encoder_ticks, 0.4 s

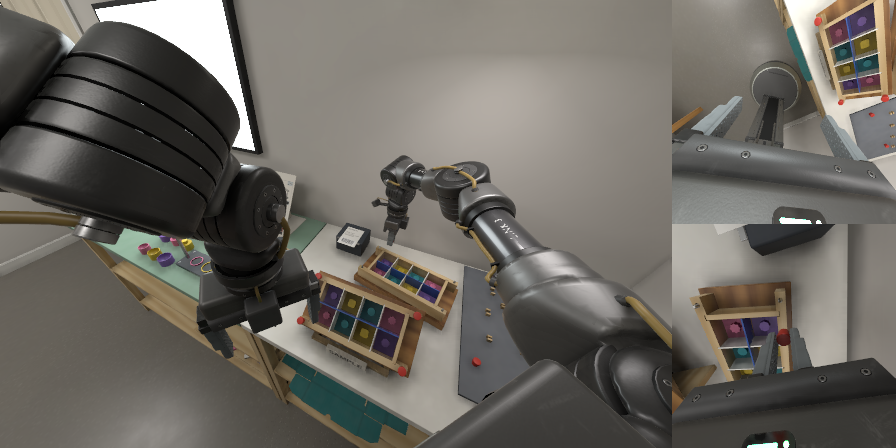R joints 92 34 -118 41 -73 21 62, 631 -487 987, -1 1 -100, 62 -79 -1, 18. L joints 136 -1 -96 121 -57 35 -140, 316 -20 1240, 0 0 -100, 0 -100 0, 110. Torso joints 841. Base. Camera 129 -36 1551, 73 -32 -60, -40 -91 0
3091,2430,710,2513,1215,2289,2753,18,3600,2034,956,3425,1401,2448,460,110,841,0,0,2048

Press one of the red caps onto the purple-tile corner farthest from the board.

3046,2291,547,2297,1266,2481,2739,0,3606,2034,960,3419,1400,2457,458,110,836,0,0,2048
